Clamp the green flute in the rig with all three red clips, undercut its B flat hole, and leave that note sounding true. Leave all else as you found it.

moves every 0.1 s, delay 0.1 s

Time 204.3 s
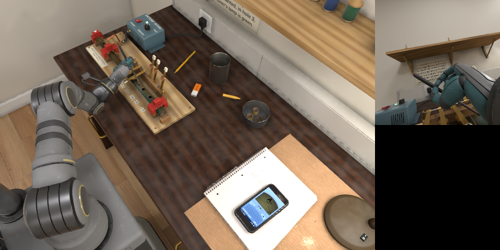C556 R446692451515518597582443498000t515530591i516544592m506537553e422639359

R496492506
R498496503
R505507493
R503504496
R497492506
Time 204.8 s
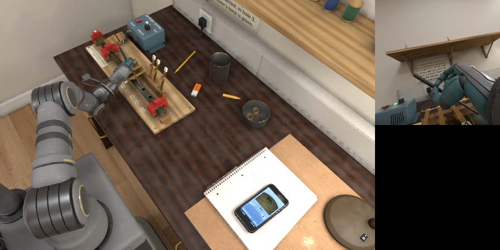C556 R447694450515518597582443498000t515530591i516544592m506537553e422639359

R499496503e495501499
R506507493e497503499
R503503497
R496491506
R499495503
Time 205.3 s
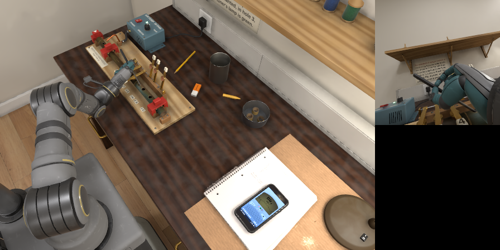C556 R447693451515518597582443498000t515530591i516544592m506537553e421639359

R506507493
R504504496
R496492507
R499495503
R505507493
